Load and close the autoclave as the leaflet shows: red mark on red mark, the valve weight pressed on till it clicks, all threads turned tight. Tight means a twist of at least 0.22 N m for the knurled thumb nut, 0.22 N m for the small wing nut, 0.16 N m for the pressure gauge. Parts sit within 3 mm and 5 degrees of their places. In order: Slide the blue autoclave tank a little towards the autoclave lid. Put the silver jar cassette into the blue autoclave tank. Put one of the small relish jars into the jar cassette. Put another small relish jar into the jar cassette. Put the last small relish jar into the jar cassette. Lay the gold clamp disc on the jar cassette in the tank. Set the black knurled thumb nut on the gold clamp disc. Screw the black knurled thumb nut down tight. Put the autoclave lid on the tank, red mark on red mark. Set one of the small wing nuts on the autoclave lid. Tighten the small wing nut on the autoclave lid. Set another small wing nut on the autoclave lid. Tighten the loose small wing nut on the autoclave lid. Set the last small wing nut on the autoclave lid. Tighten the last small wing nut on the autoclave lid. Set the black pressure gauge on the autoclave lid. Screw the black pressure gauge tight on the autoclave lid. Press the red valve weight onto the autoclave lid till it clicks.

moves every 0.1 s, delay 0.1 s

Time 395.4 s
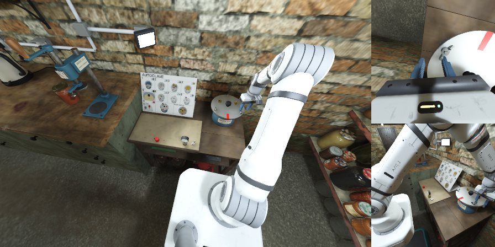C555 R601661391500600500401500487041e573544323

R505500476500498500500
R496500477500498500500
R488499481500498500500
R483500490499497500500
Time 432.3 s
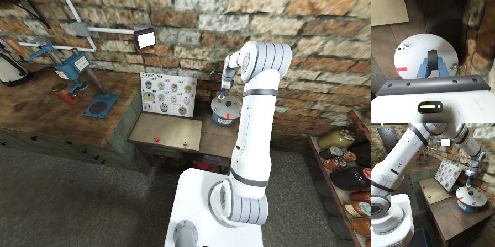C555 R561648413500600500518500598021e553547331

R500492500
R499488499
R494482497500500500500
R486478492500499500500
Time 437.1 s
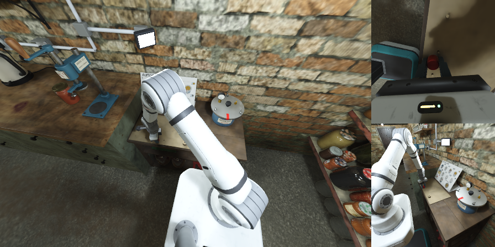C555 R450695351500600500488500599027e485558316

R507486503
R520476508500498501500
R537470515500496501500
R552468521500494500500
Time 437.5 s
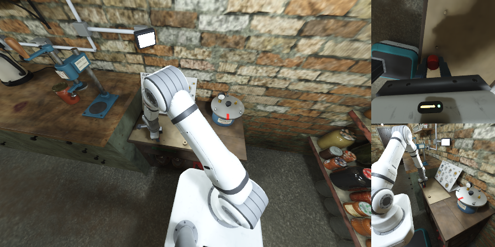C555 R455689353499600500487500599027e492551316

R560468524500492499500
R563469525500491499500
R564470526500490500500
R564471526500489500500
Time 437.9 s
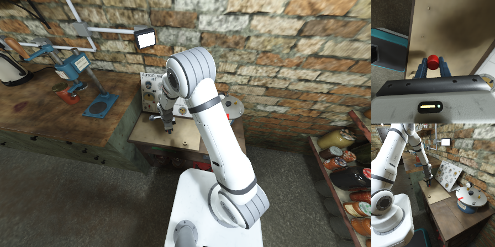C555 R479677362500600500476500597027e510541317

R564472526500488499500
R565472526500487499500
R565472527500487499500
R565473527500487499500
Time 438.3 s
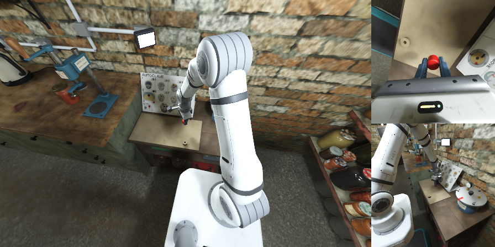C555 R504666373499600500460500592027e526535317

R564473526500487499500
R564473526500487500500
R565472526500487500500
R565473527500487499500
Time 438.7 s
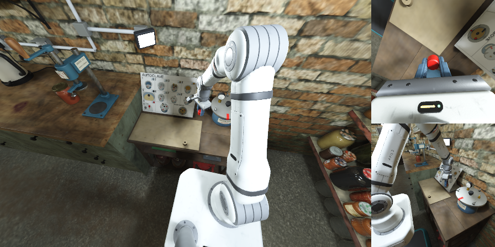C555 R530655383499600499445500583027e540533316

R565473527501487499500
R565474527501488499500
R566477526500489500500
R567482527500490499500
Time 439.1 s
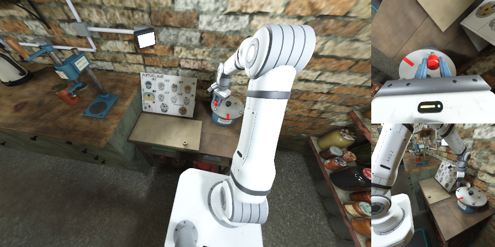C555 R556644394500600500431500572027e551535318

R568489527500491499500
R562501525500493499500
R553516521500495500500
R537528515500497500500
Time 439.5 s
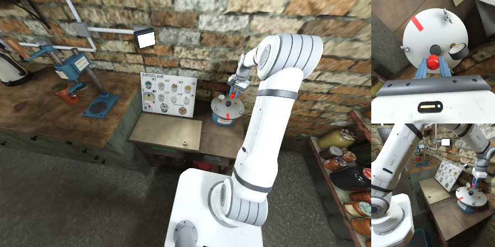C555 R581642404500600499423500564027e563543326

R520531508
R507523503
R501511500
hold
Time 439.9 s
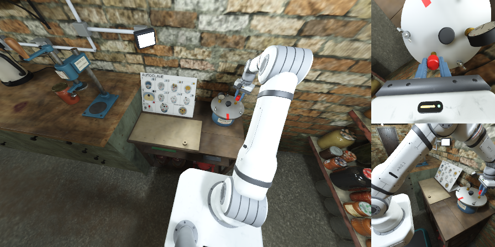C555 R589652408500600499422500563027e567549330

hold
R499499500
hold
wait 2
R499499499
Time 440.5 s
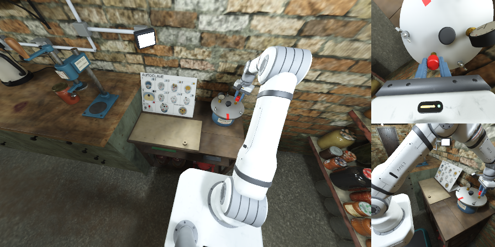C555 R589652408500600500422500563027e566549330

hold
hold
R500500500
hold
R500501500
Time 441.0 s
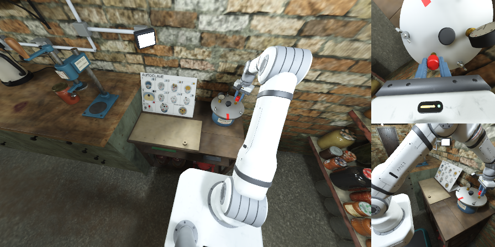C555 R589652408500600499422500563027e566549330

R501506501
R501512502
R501516502
R500514501
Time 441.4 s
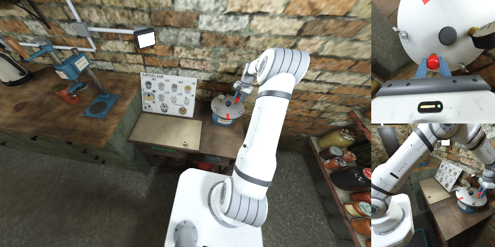C555 R589657408500600499422500563027e567551332

R500509500
hold
hold
hold
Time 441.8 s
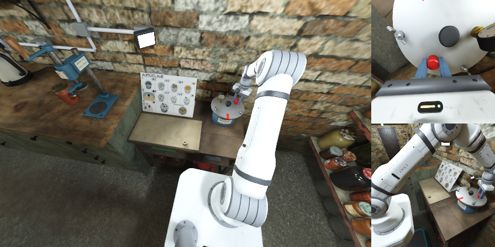C555 R589659408500600499422500563027e567552333

hold
R500504500
R500508499
R500512499
R500517500500499500500
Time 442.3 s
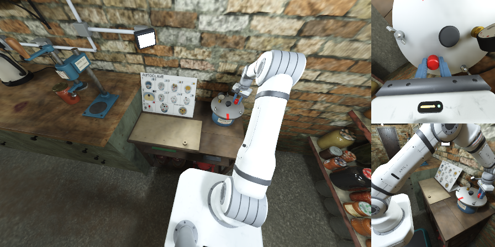C555 R589659409500600500422500563027e567553333

R500522500
R500525499
hold
R500524499
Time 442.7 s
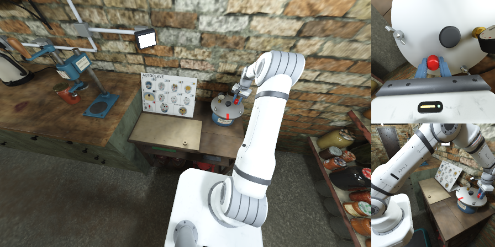C555 R590660410500600501422499562027e568553335

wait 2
R500517499
R500511499
R500505500
R500499500
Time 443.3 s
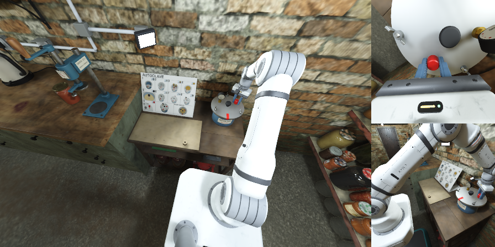C555 R589660409500600501422499562027e567552333

R500498500
hold
hold
R500497500499500500540
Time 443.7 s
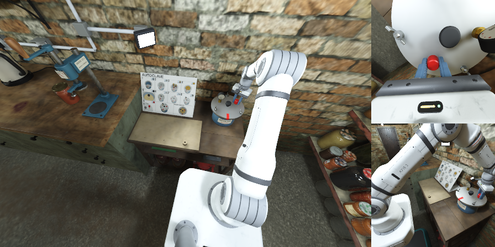C555 R589660408500600501421500562027e567552333

R500495500499500500540
R500493500499500500540
R500489499500500500540
R499483494499500500533
R498472487
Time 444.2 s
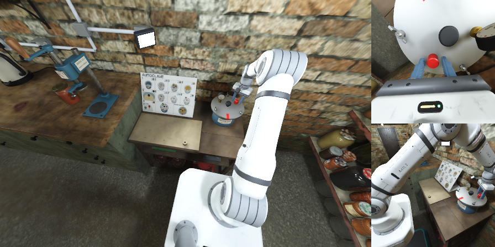C555 R589657408500600500421500562050e567550331

R495460473
R492455459
R490456448
R489460443
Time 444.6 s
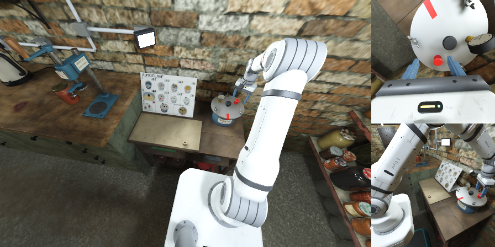C555 R588644399500600500421500562070e564540321

R489466443
R490471446
R492481458
R495490471
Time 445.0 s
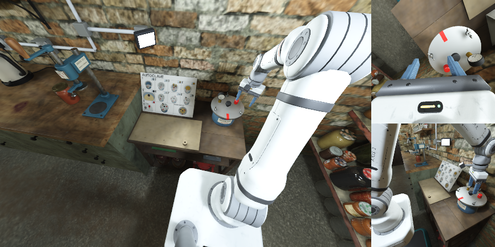C555 R583629375500600500421500562070e558523297

R498497485
hold
hold
hold
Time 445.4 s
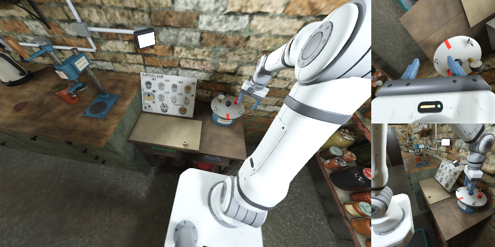C555 R582627369500600500422500562070e557521294

hold
hold
hold
hold
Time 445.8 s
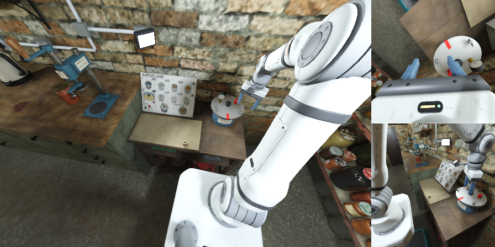C555 R582627369500600499421500562070e557521294

hold
hold
hold
hold
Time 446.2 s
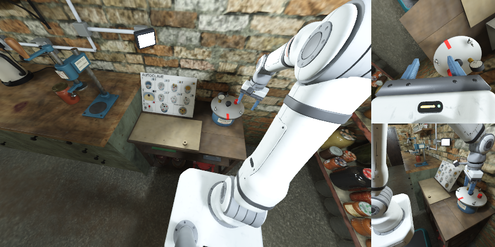C555 R582627369500600499422500562070e557522294

done
